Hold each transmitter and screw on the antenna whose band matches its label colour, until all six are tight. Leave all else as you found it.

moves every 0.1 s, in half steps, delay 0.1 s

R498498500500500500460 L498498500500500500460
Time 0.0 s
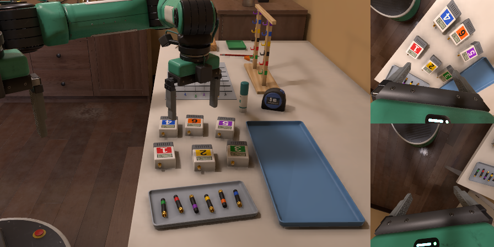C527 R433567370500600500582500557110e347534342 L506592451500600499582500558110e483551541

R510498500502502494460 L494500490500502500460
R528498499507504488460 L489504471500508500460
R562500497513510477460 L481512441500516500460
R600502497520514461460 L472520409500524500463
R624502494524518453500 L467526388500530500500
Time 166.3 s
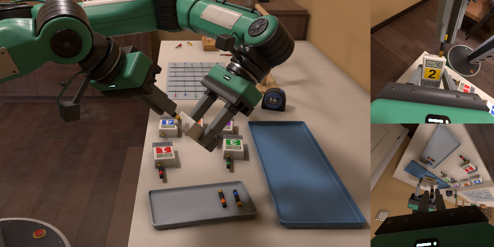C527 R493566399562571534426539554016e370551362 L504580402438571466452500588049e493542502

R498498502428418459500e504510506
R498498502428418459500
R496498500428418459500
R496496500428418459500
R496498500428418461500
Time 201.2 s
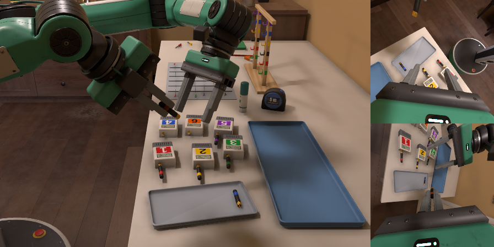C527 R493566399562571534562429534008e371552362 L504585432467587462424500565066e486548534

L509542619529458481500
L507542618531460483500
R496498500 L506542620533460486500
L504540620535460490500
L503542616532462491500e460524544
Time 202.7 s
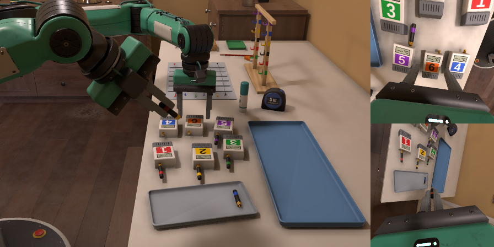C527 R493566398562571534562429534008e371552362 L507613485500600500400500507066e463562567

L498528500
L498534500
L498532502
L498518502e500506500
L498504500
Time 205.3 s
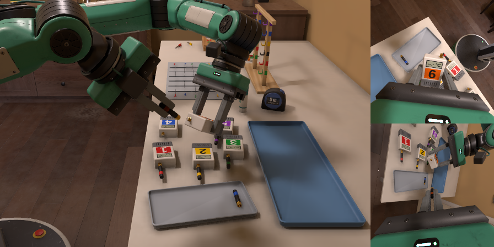C527 R493566398562571534562429534008e370552362 L510591427462585463429499571049e488548530

L496474408481534521500e524494375
L491474434487522515500
L484474461494512508500
L479476479
L486482491
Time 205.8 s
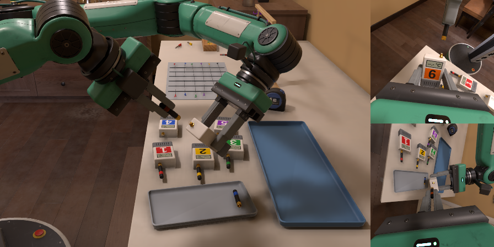C527 R493566398562571534562429534008e370552362 L509584405438571466452500588049e493545503

L494492498500500500500
hold
hold
L488494497
L482492495
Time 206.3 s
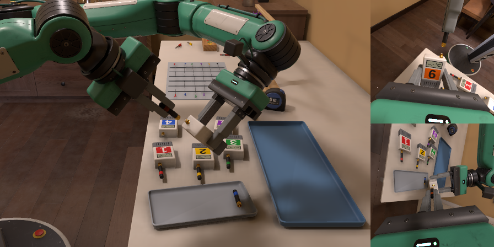C527 R493566398562571534562429534008e370552362 L508582403438571466452500588049e493545502

L484490495
L488490495
L492490498
L492492498
L492492500
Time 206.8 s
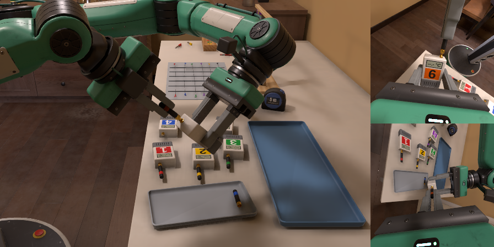C527 R493566398562571534562429534008e371552362 L505581402438571466452500588049e493545502

R496498502504506502500 L492492500
R496498502529534515500
R498498500557564531500
R498500500566576537500
R498500502568578537500e504508506
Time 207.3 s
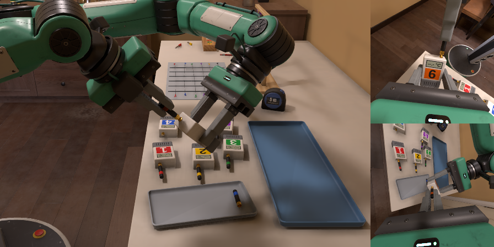C527 R493566398562571534575434501008e370551362 L504580402438571466452500588049e493544502

R498500502568580537500
R498498502570580537500
R498498502570578537500
R498500502568578537500 L496496500
R498500502568580537500
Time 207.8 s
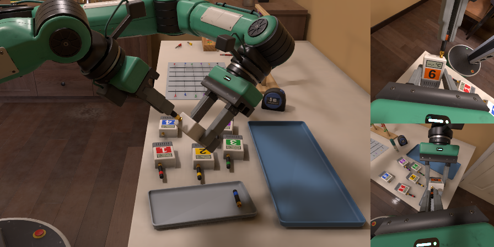C527 R493566398562571534556490418008e370552362 L504580402438571466452500588049e493545502

R498500502570580537500
R498498502570578537500
R498498502570578537500
R498498504570578537500e510508508
R498498502568578537500
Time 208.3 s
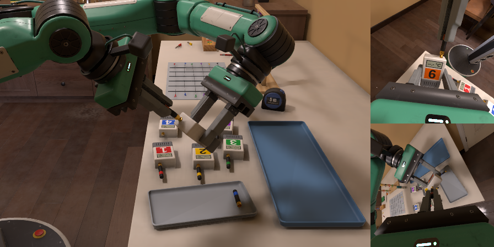C527 R493566398562571534479557421008e370551362 L505580402438571466452500588049e493545502

R498500502570578537500
R498500502570580537500
R498500502570580537500
R498498504570578537500
R498498502570578537500
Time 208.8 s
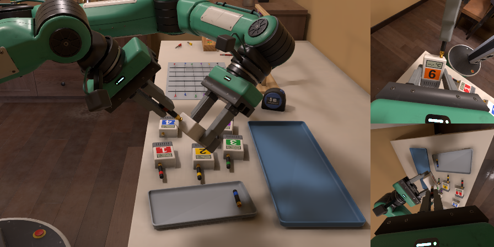C527 R493566398562571534423564507008e370552362 L505580402438571466452500588049e493544502

R498498502568578537500
R498498502568578537500
R498498502564574535500
R498498502541546520500
hold
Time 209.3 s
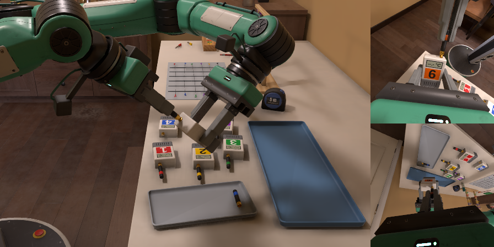C527 R493566398562571533447506585008e370551362 L505580402438571466452500588049e493544502

R498498502502502500500
hold
R498498504500500498510
R498498502500500498508
hold
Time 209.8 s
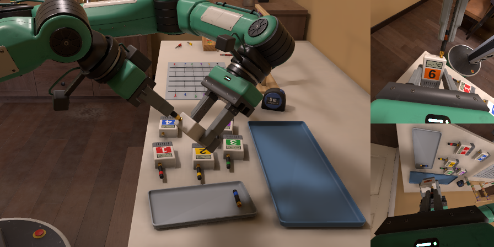C527 R493566398562571534453499588009e370551362 L504580402438571466452500588049e493544502

hold
R498498502494494496500
R496498502469464483500
R496498502441432467500
R496496500430420461500
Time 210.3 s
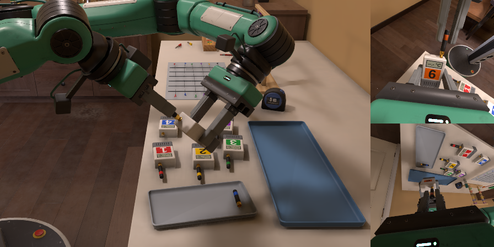C527 R493566399562571534443511582016e370551362 L504580401438571466452500588049e493544502

R496496500428418461500
R496496500428418461500
R498498502428418459500
R498498502428418459500
R496498500428418461500
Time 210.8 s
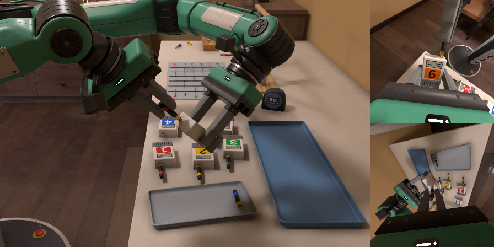C527 R493566399562571534426567494016e371551362 L504580401438571466452500588049e493544502

R496496500428418459500
R496496502428418459500
R496498500426418459500
R496498500428418459500
R496498500428418461500
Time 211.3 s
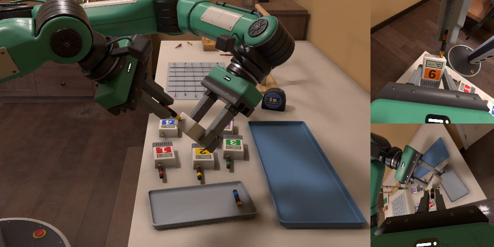C527 R493566399562571534492549413016e370551362 L504580401438571466452500588049e493544502

R496498502428418461500
R498498502428418459500
R498498502428418459500
R496498500428418461500
R496496500428418461500
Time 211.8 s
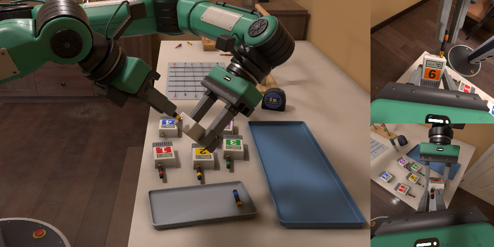C527 R493566399562571534567475430016e371552362 L504580401438571466452500588049e493544502

R496496500428418459500
R496498502428418459500
R496498502428418461500
R496498502426418461500
R496498500426418459500
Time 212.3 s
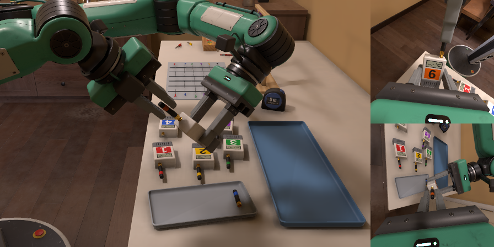C527 R493566399562571534566430526016e371552362 L504580401438571466452500588049e493544502

R496498500434424463484
R498496500459452478500
hold
R496498502498498498500
R496498502504506502500
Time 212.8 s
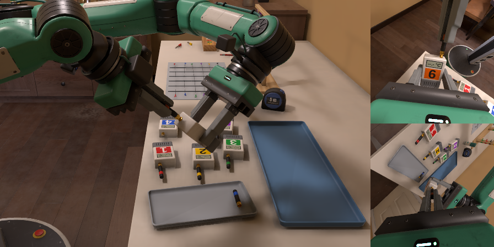C527 R493566398562571534519444581008e371552362 L505580401438571466452500588049e493544502

R496498500531536515500e508508506
R498496502559566531500 Le500500492
R498496500570578537500
R496496502572582539500
R496500502574582539500
